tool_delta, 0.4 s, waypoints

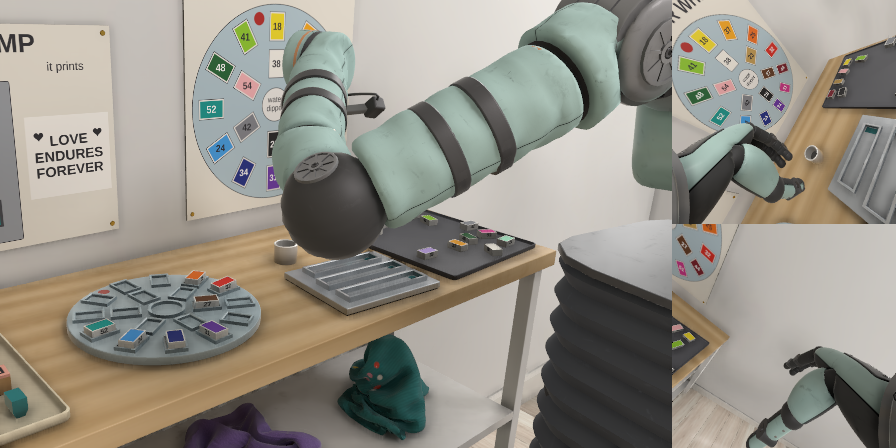R 435 90 1299, 0 100 0, -55 0 84, 81, tips 13 -10 103, 18 89 104, 3 90 105. L -38 244 929, -1 100 4, 33 4 -94, 25, tips 13 -20 105, 18 -58 105, 3 -58 105. Base. Camera 1199, 2 31 95, 100 -5 0

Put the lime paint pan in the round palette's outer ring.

R500500500500500500500 L611427502500503557501t500500500m500500500 B500500500
